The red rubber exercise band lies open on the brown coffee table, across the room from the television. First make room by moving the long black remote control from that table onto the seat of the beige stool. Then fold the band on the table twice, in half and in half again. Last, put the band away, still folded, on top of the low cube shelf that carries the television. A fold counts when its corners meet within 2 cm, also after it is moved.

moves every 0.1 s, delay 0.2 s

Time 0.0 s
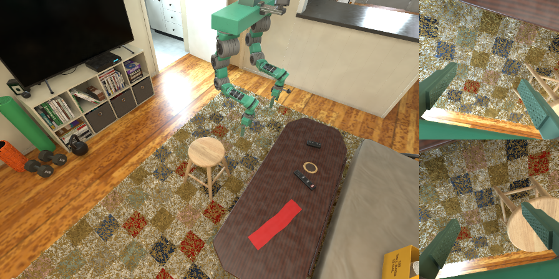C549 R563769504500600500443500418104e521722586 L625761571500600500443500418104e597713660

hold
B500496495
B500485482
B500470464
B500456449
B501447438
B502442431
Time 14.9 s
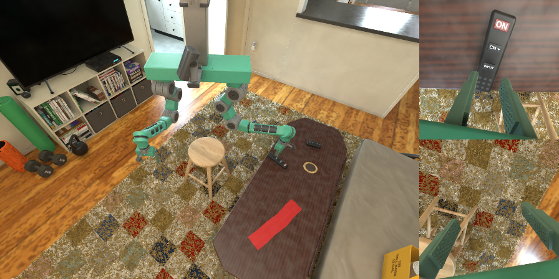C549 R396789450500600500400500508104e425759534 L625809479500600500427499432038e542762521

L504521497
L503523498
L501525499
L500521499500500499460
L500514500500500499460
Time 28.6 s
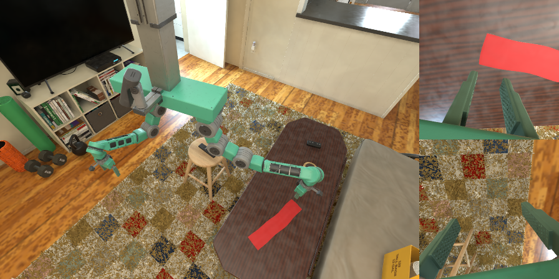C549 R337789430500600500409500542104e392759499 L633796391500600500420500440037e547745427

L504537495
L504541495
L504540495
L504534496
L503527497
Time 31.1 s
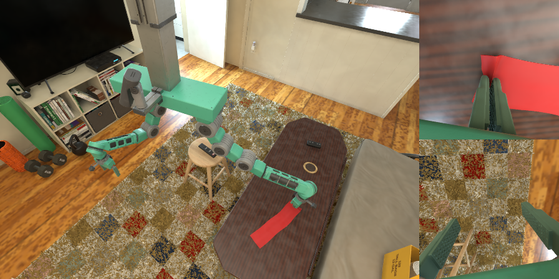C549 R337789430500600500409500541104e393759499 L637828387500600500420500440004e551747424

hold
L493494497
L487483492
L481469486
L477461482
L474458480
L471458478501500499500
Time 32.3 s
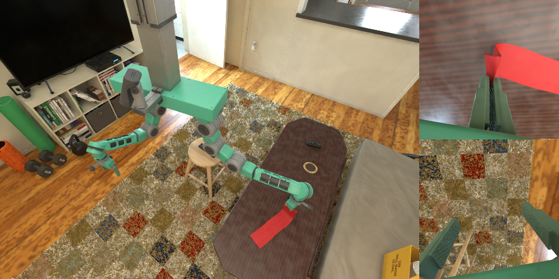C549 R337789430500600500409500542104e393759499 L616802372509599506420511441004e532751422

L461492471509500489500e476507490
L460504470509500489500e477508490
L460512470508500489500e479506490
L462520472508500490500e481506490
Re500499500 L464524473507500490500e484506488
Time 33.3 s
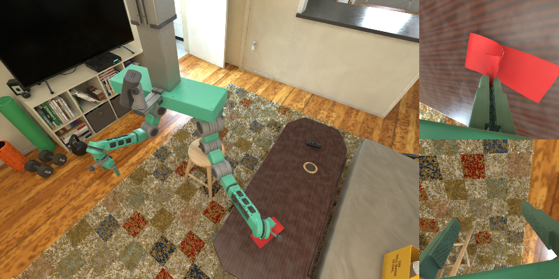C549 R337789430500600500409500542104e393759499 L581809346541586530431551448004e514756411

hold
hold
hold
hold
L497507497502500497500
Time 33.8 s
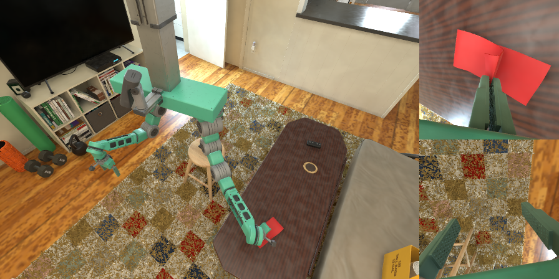C549 R337789430500600500409500542104e393759499 L578813344542585532432553449004e514756411

L494514495503500495500
L490519494504500494500
L490519493504500494500
L492517494504500494500
L494513495504500495514
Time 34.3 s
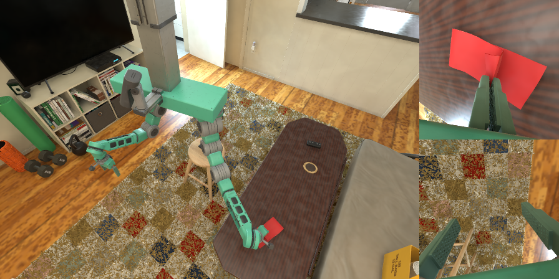C549 R337789430500600500409500542104e393759499 L576818343546582535435558451004e513756408

L497508497
L498505499
hold
hold
hold
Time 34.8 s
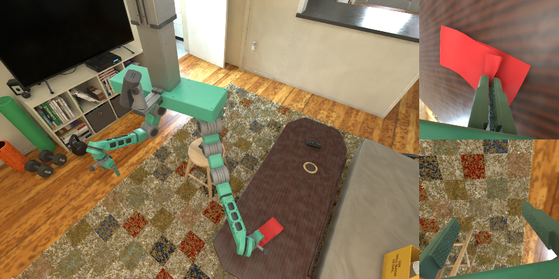C549 R337789430500600500409500541104e393759499 L573824340551577539439564454008e512756404

L500500500
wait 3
L494494495499500501500
L488487490499500502503
L486481487498501503500
L488479489497500504504
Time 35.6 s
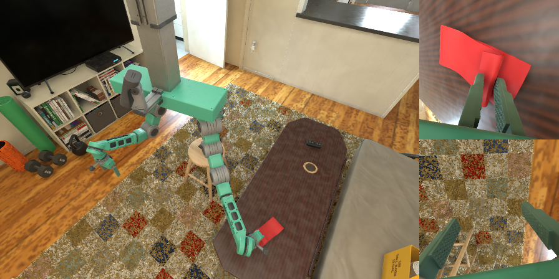C549 R337789430500600500409500542104e393759499 L572822340551577538438564454018e511755403

L494475495494500507500
L501472501492500510506
L512471511491500513500
L520473519490500515503
L528478526489500516500
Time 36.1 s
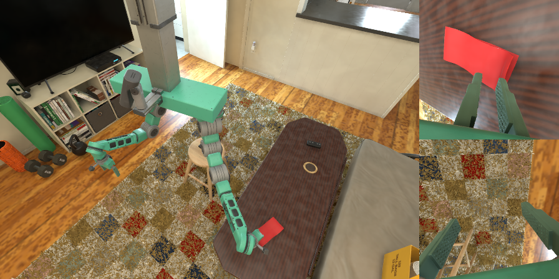C549 R337789430500600500409500541104e392759499 L568812336543584531432554449024e511754406

L532482530489500515500
L533484532490499515500
L533484532490500515504
L532484530490500514500
L528485527491500512500
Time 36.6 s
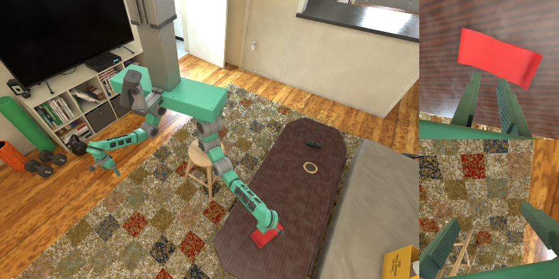C549 R337789430500600500409500542104e393759499 L583800350517598513422521442028e519753419

L521489521493500509500
L514493514495500506500
L507497507
Le504502499
L500500500500500501500
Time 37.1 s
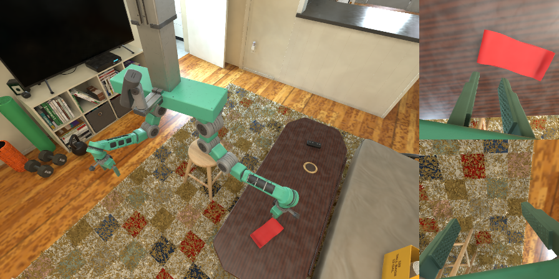C549 R337789430500600500409500542104e393759499 L594794361501600500420501441031e524751423

hold
hold
hold
L504512499
L508526498
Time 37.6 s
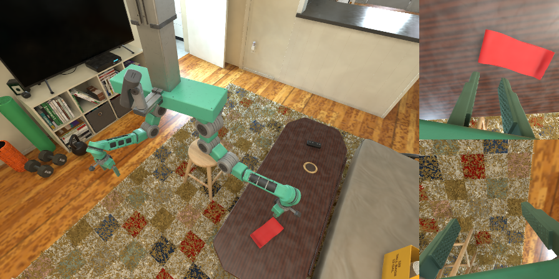C549 R337789430500600500409500541104e393759499 L594794361500600500420499441031e525751423

L512542498
L514547498
L513547499
L511539498500500499500
L507528498
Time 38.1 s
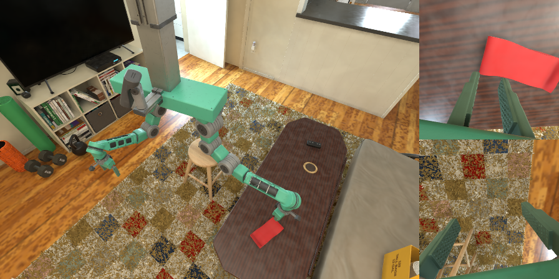C549 R337789430500600500409500541104e393759499 L599810360499600500420499440031e528754421

L504520499
L502516500
L501516500
L500515500
L500514500500500500492
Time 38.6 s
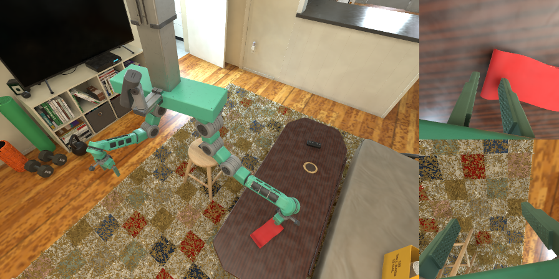C549 R337789430500600500409500542104e393759499 L602823360500600500420500440031e529756420

L500509499
L500504500500500500483
L498504500
L497504499500500500477
L495504498
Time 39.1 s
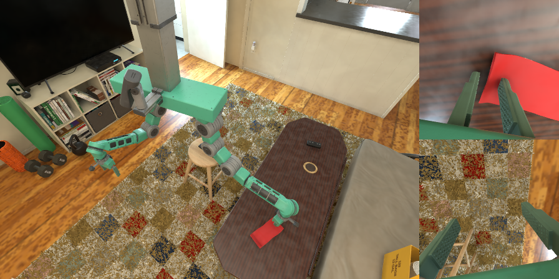C549 R337789430500600500409500541104e393759499 L602827360500600500420500441031e530756420

L495503498500500500478
L495503498
L496502497
L496502497
L495503497
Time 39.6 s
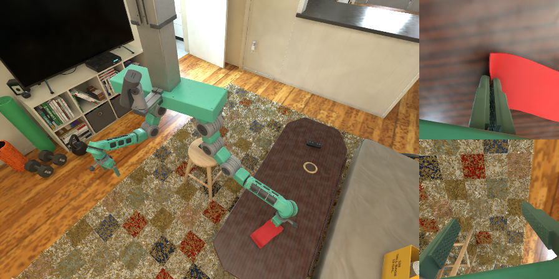C549 R337789430500600500409500541104e392759499 L600828359500600500420500441003e529757420

hold
hold
hold
L497491500
L494479498501500500500
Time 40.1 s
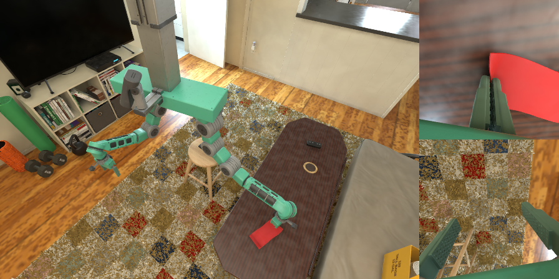C549 R337789430500600500409500541104e393759499 L600828358500600500420500440003e528757420

L491464494502500498500
L486458490503500496500
L479456484506500492500
L474463482508500490500
L473472482510500487500
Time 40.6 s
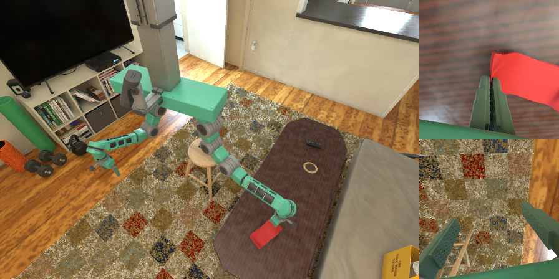C549 R337789430500600500409500542104e393759499 L595814355504600502420504441003e526755420

L476480484511500486500
L479488486512500485500
L481493487512499485500
L482497487511500485500
L481501487511500485500
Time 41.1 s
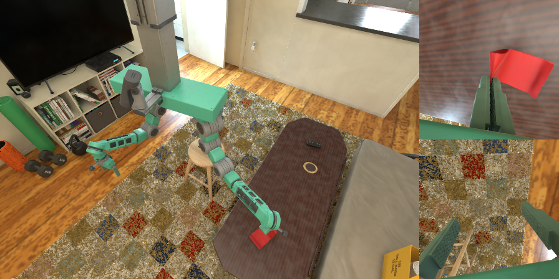C549 R337789430500600500409500541104e393759499 L582802346529593522425536444003e517753414

L480509487511500485500
L481515486510500486500
L485515488507500490500
L490512492505500493500
L495506496
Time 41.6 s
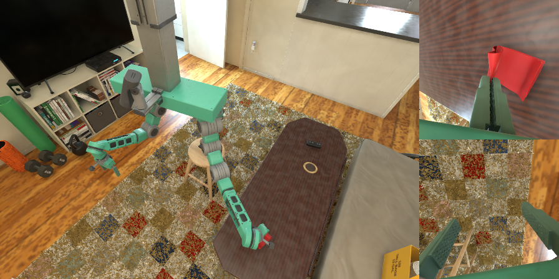C549 R337789430500600500409500542104e393759499 L573807340549579537437561453003e512753406

hold
L500500500
hold
hold
L495506496502500498500
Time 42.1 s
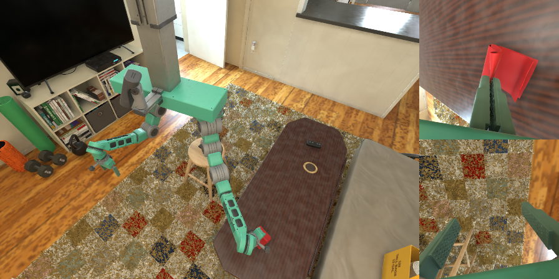C549 R337789430500600500409500541104e393759499 L572808339551577538438564454003e511753404

L491514493503500496500
L489520492503500496500
L491520494502500497500
L493521495501501498500
L495522496501501498500
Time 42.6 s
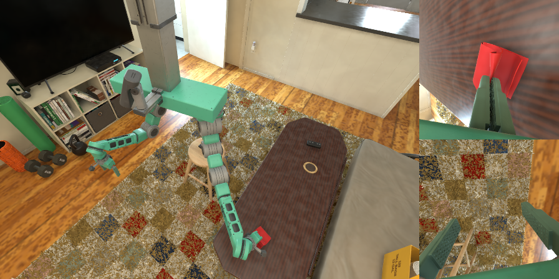C549 R337789430500600500409500542104e393759499 L569814336554573541441568456003e510752401

L495520497501500498500
L495516497501500499515
L497510497
L499505499
hold
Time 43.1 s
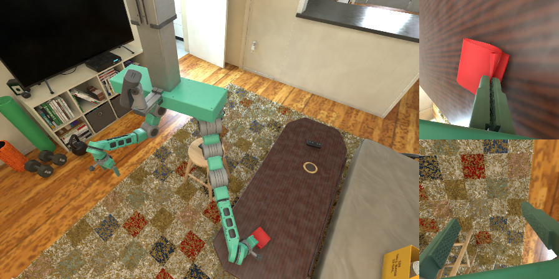C549 R337789430500600500409500542104e393759499 L566824334556571542443570458003e510751396

hold
hold
hold
L499504501500500500500
hold
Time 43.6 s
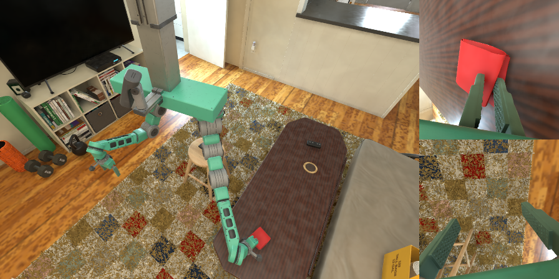C549 R337789430500600500409500541104e393759499 L566823334557571542443571458017e509751396

hold
hold
L493496497499500501500
L487487493499500502503
L485479490498500503500
L488475490497500504519
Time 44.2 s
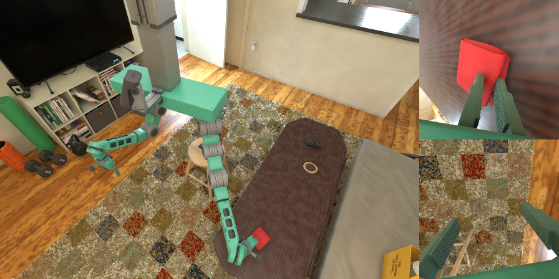C549 R337789430500600500409500542104e393759499 L564821333556572541443570457018e509750396

L492472494494500508500
L496469497492500512534
L501471501492502514500
L505476503493506513529
L506485503497511511500
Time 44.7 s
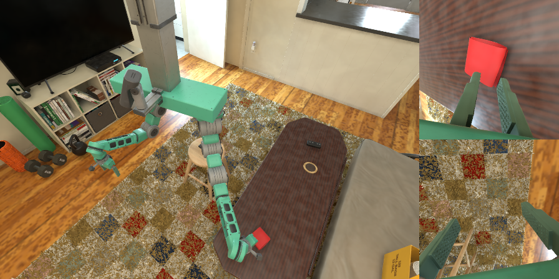C549 R337789430500600500409500542104e392759499 L560809330547582534434558452032e508750400

L506492503500516509516
L506496503501519507500
L506497503501519507504
L506498504501519507500
L507498504501519507505
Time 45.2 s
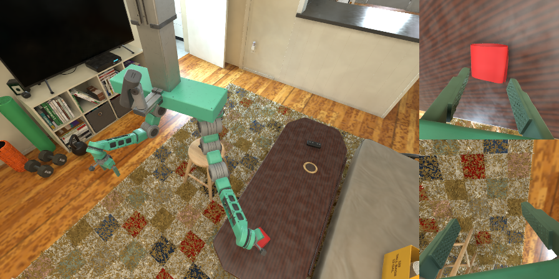C549 R337789430500600500409500542104e392759499 L563802332538590520414542471066e510752409

L508498504501520507500
L507499504502520507505
L507499505501519507500
L507499505501519507505
L507499505501519508500
